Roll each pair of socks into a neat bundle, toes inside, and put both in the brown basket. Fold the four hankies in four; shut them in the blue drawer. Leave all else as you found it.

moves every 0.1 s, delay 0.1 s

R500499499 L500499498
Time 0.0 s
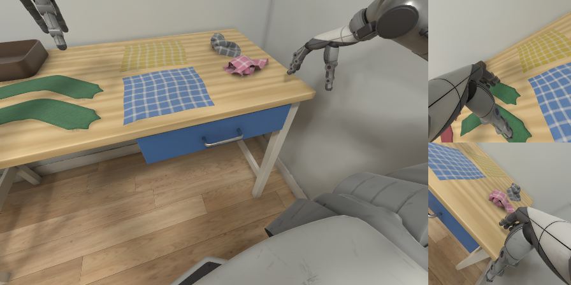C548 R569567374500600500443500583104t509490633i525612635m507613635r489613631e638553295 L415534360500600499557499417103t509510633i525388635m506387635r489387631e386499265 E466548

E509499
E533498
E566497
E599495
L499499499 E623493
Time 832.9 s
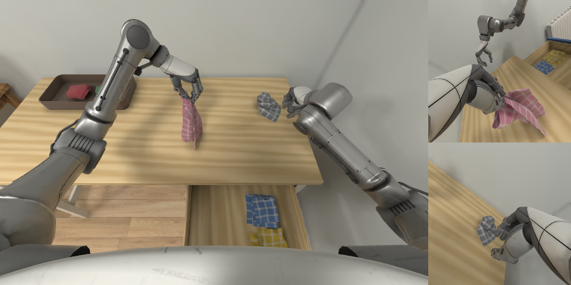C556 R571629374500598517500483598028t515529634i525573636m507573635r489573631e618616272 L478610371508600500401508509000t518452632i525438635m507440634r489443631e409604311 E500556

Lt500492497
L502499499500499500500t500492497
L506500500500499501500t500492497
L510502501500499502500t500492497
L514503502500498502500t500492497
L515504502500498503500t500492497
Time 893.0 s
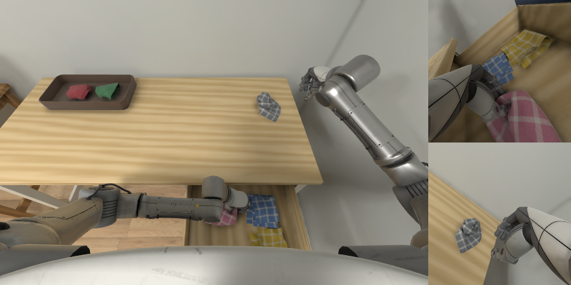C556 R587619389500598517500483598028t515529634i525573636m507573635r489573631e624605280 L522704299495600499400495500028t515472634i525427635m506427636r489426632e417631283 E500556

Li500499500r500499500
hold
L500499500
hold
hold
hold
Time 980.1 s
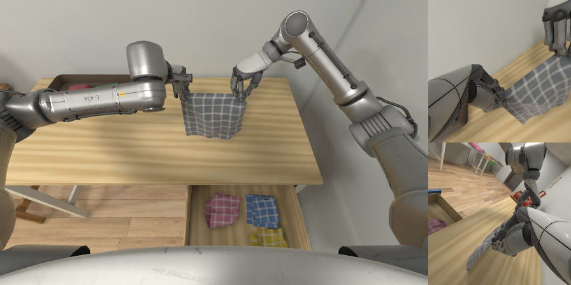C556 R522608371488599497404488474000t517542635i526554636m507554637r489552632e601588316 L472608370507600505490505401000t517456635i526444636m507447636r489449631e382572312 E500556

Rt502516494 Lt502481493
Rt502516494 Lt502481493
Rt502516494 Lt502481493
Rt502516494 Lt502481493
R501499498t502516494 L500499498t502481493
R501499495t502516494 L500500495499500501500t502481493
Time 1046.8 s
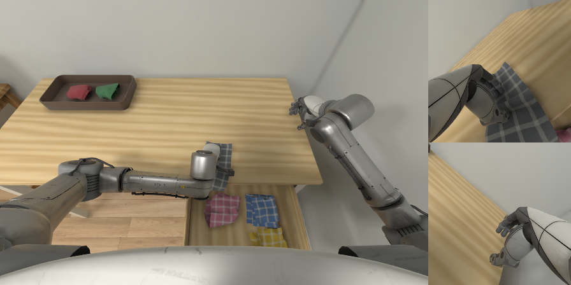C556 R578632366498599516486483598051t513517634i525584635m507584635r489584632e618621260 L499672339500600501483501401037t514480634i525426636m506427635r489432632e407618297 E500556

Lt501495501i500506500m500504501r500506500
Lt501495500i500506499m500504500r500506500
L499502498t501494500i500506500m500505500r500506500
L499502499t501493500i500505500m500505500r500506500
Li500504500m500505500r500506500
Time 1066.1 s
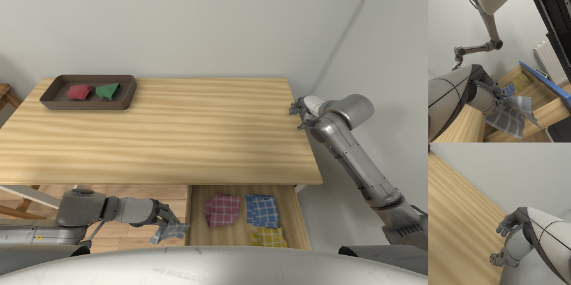C556 R578632366498599516486483598051t513517634i525584635m507584635r489584632e619621260 L458653276540592501408540498000t516462635i526447635m508446637r489449631e347569255 E500556

L489507489500500501500t502480493
L490507490t502480493
L490508489500500502500t502480493
L491508489t502480493
L492509490500501501500t502480493
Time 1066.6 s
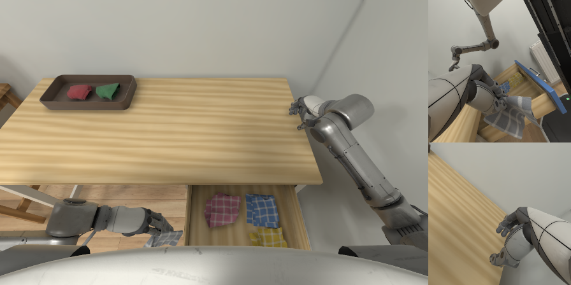C556 R578633366498599516486483598051t513517634i525584635m507584635r489584632e619621260 L452657271538592501408538498000t516462635i526447635m508446637r489449631e346568249 E500556

L493511490500501502500t502480493
L494512491500501503500t502480493
L495513492500500503500t502480493
L495513492500500503500t502480493
L496513492500501502500t502480493
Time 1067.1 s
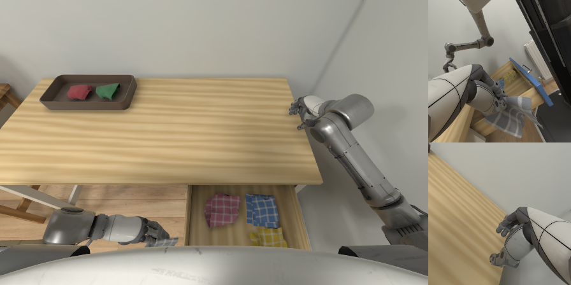C556 R578633366498599516486483598051t513517634i525584635m507584635r489584632e619621260 L449664266534594501406534499000t516462635i526447635m508446637r489449631e346570247 E500556

L497514493500501502500t502480493
L498515494500500503500t502480493
L499515495500500503500t502480493
L501515497500501504500t502480493
L505513498500501504500t502480493
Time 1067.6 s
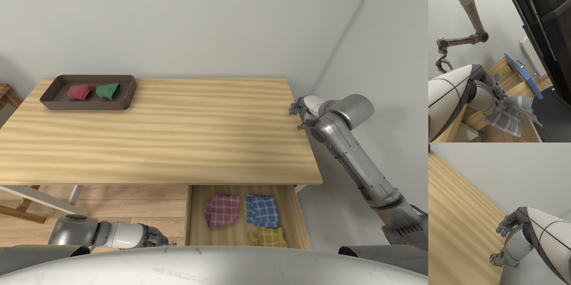C556 R578633366498599516486483598051t513517634i525584635m507584635r489584632e619621260 L447673263530595500405530499000t516462635i526447635m508446637r489449631e347576247 E500556

L509511499500500504500t502480493
L513509499500500504500t502480493
L515507500500500504500t502480493
L516506499500500503500t502480493
L516505499500500503500t502480493
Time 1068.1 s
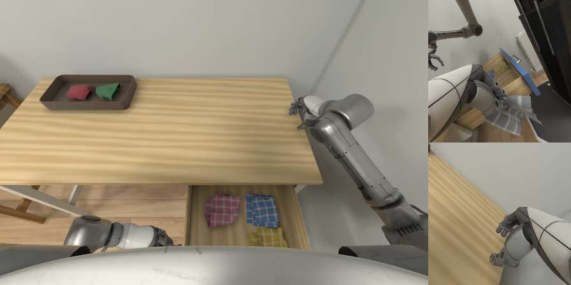C556 R578633366498599516486483598051t513517634i525584635m507584635r489584632e619621260 L453679263523597500403523500000t516462635i526447635m508446637r489449631e351584252 E500556

L516504499500500504500t502480493
L517503500500500504500t502480493
L518503499500500504500t502480493
L517503499500500504500t502480493
L517502499500500504500t502480493
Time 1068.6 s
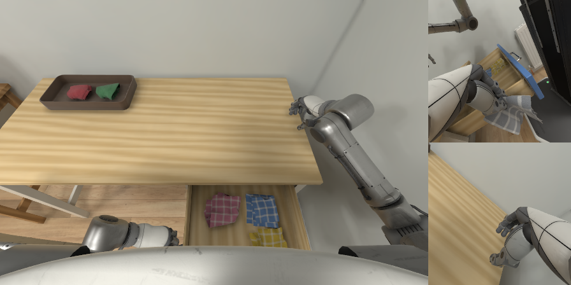C556 R578633366498599516486483598051t513517634i525584635m507584635r489584632e619621260 L462681263516599499401516500000t516462635i526447635m508446637r489449631e356592260 E500556

L517501499501500504500t502480494e512514516
L517501499501500503500t502480494e513514516
L517501499500500503500t502480493
L515500499500500503500t502480493
L512500499500500503500t502480493
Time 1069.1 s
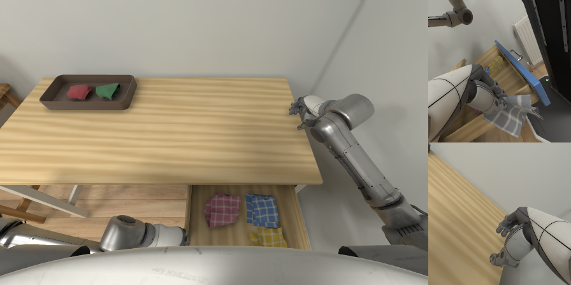C556 R578632366498599516486483598051t513517634i525584635m507584635r489584632e619621260 L471682263509600500400509500000t516462635i526447635m508446637r489449631e363599267 E500556

L508499499t502480493
Lt502480493
Lt502480493
Lt502480493
Lt502480493
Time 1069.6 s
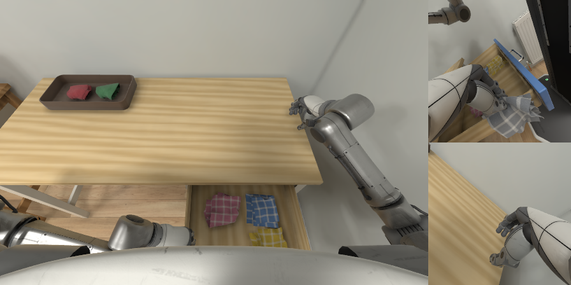C556 R578632366498599516486483598051t513517634i525584635m507584635r489584632e619621260 L473682263507600500400507500000t516462635i526447635m508446637r489449631e364601269 E500556

Lt502480493
Lt502480493
Lt502480493
Lt502480493
Lt502480494
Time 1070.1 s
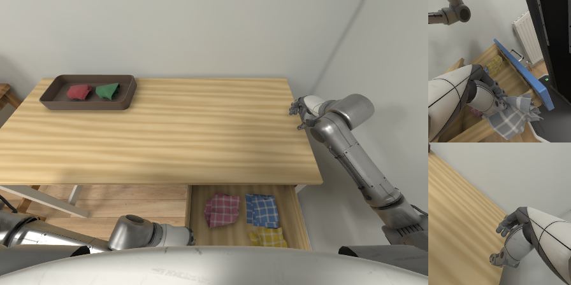C556 R578632366498599516486483598051t513517634i525584635m507584635r489584632e619621260 L473682263507600500400507500000t516462635i526447635m508446637r489449631e364601269 E500556

Lt502480494
Lt502480493
Lt502480493
Lt502480493
Lt502480493
L501500499t502480493
L503501499500500501500t502480493
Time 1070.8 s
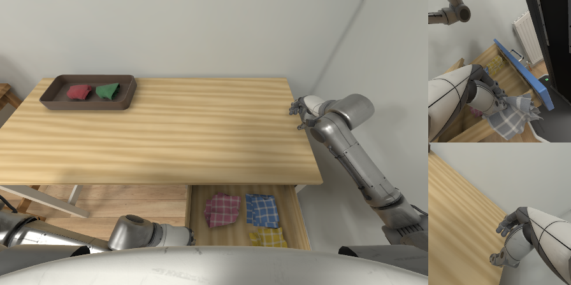C556 R578632366498599516486483598051t513517634i525584635m507584635r489584632e619621260 L473682263507600500400507500000t516462635i526447635m508446637r489449631e365601269 E500556

L505501500500500502500t502480493
L508501500500500502500t502480493
L510502499500500502500t502480493
L511503499500500503500t502480493
L511503499500500503500t502480494
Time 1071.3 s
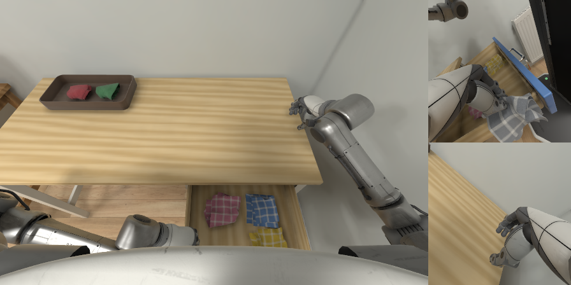C556 R578632366498599516486483598051t513517634i525584635m507584635r489584632e619621260 L477684263503600500400503500000t516462635i526447635m508446637r489449631e369605273 E500556

L511503500501500503500t502480494
L511503500t502480493
L510503499500499502500t502480493
L510503499500499503500t502480493
L510504499t502480493
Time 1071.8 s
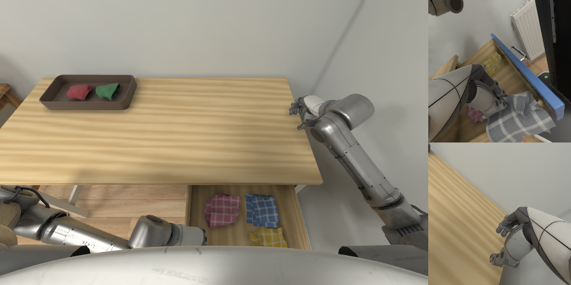C556 R578632366498599516486483598051t513517634i525584635m507584635r489584632e619621260 L483686263498600500400498499000t516462635i526447635m508446637r489449631e376611276 E500556

L510504499500500502500t502480493
L510504499500500502500t502480493
L510504499500500502500t502480493
L509505499500500502500t502480493
L509505499500500502500t502480494
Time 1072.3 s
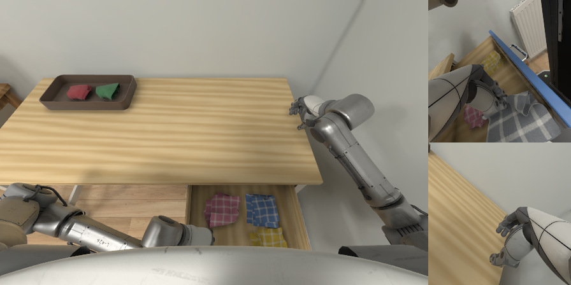C556 R578632366498599516486483598051t513517634i525584635m507584635r489584632e619621260 L488688263494600500400494499000t516462635i526447635m508446637r489449631e383616278 E500556

L507504500t502480494
L505502500t502480493
Lt502480493
Lt502480493m498508496
Lt502480493
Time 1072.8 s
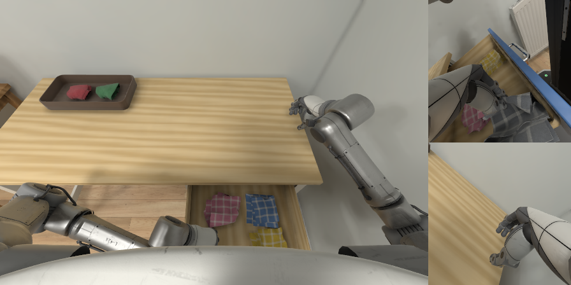C556 R578632366498599516486483598051t513517634i525584635m507584635r489584632e619621260 L491690263493600500400493499000t516461635i526447635m507445637r489449631e386617279 E500556

Lt502480493
Lt502480493
Lt502480494
Lt502480494
Lt502480493
Lt502480493
Lt502480493
Lt502480493
Lt502480493
L502501499500500501500t502480493
L504502499t502480493
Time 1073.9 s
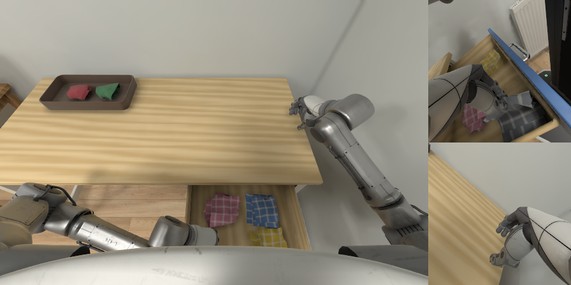C556 R578632366498599516486483598051t513517634i525584635m507584635r489584632e619621260 L491690263493600500400493499000t516461635i526447636m506446637r489449631e386618279 E500556

L506504499500500502500t502480493
L508505499t502480493
L509506500500500502500t502480493
L509505500t502480494
L509505500501500502500t502480494e514504507
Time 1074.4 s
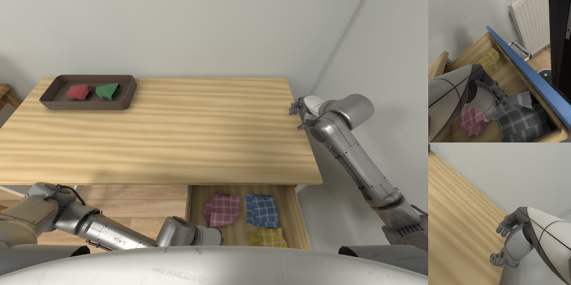C556 R578632366498599516486483598051t513517634i525584635m507584635r489584632e618621260 L495693264490599500401490499000t516461635i526447636m506446637r489449631e392621281 E500556

L509505499t502480493
L509506499500501502500t502480493
L509506499t502480493
L509505499500500502500t502480493
L509505499t502480493
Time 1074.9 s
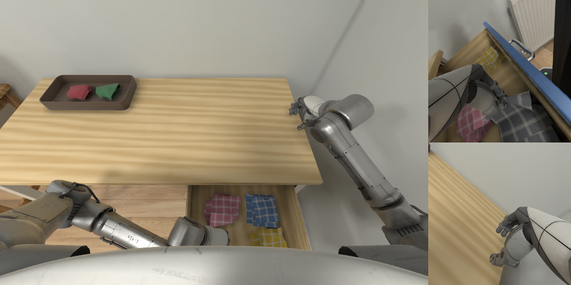C556 R578633366498599516486483598051t513517634i525584635m507584635r489584632e618621260 L500696264486599500401486500000t516461636i526447636m506445637r489449631e399624283 E500556

L509505499500500501500t502480493
L510504499500500502500t502480493
L510505500t502480493
L509505500500500501500t502480493
L509504500500500501500t502480493
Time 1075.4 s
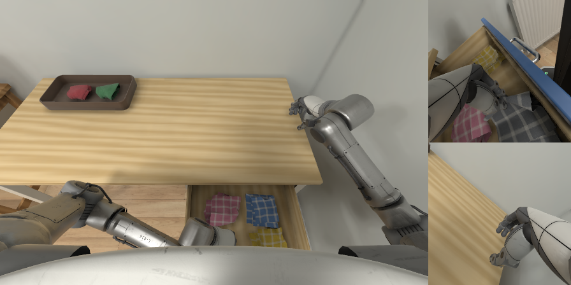C556 R578633366498599516486483598051t513517634i525584635m507584635r489584632e618621260 L505699264483599500401483500000t516461635i526447636m506446637r489449631e406627284 E500556

L509504500501500501500t502480493
L510504499501500501500t502480494
L510504499500500501500t502480494
L510503499500500501500t502480493
L510503500500500501500t502480493
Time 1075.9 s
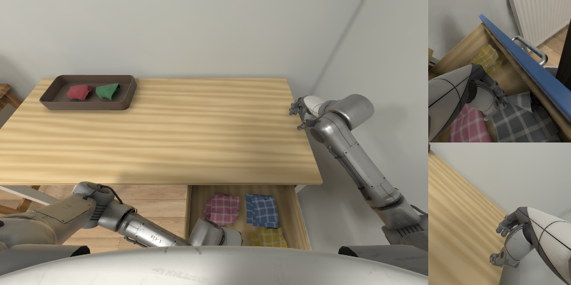C556 R578633366498599516486483598051t513517634i525584635m507584635r489584632e618621260 L511702264481598500402481500000t516461636i526447636m506445637r489449631e413629284 E500556

L509503500t502480493
L510503499t502480493
L510503499500500501500t502480493
L510502499t502480493
L507501499t502480493
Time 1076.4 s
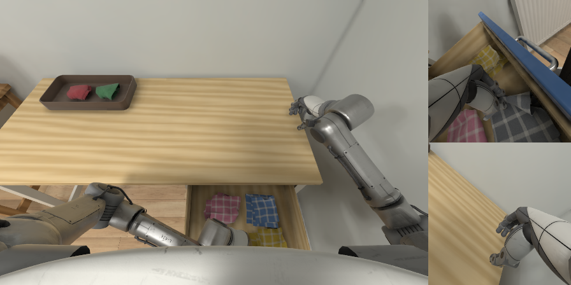C556 R578633366498599516486483598051t513517634i525584635m507584635r489584632e618621260 L516704264479598500402479500000t516461636i526447636m506445637r489449631e420631284 E500556

L505501499t502480493
Lt502480493
Lt502480493
L499499499t502480493
Lt502480494
Lt502480494
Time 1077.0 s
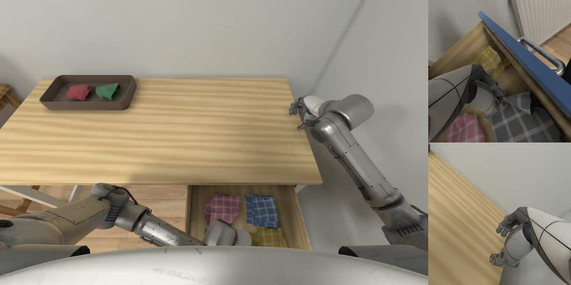C556 R578633366498599516486483598051t513517634i525584635m507584635r489584632e618621260 L518704264479598500402479500000t516461635i526447636m506446637r489449631e421631284 E500556

L500501500500500498500t502480493
L501502500501500496500t502480493
L502502500501500495500t502480493
L502502500500500496500t502480493e496500500
L501501500500500497500t502480493e498499502
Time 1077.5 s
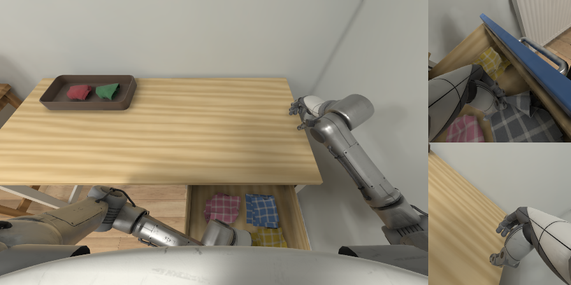C556 R578633366498599516486483598051t513517634i525584635m507584635r489584632e618621260 L520705264485599500401485500000t516461636i526447636m506445637r489449631e419632283 E500556

Lt502480493
Lt502480493
Lt502480493
Lt502480494i496510496
L500499499500500498500t501487495i498503498m500502497r500494501
L501499499500500495500t500500498i500491500m500489499r500484501
L502499499500500494500t499509499i500483501m500486500r500482500
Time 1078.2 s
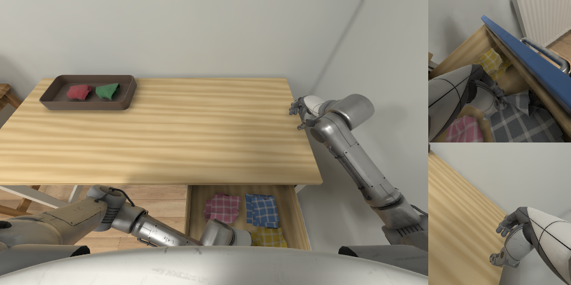C556 R578633366498599516486483598051t513517634i525584635m507584635r489584632e618621260 L520705264488599500401488500000t517460635i526445636m506444636r489446632e417632282 E500556

L501499499500500495500t498512500i500482500m500485499r500488499
L501499499500500495500i499488499m500490499r500491499
L502499499500500494500i499496499m500495499r500495500
L502499500500500494500t500501500
L501499500500500494500
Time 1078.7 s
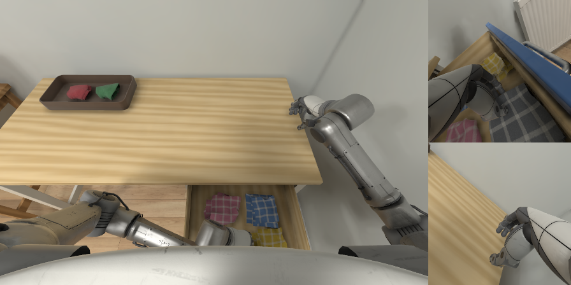C556 R578633366498599516486483598051t513517634i525584635m507584635r489584632e618621260 L522705264498600500400498500028t515471634i525427635m506427635r489427631e414632278 E500556

L501499499500500494500
L501499499500500495500
L501499499500500497500
hold
hold
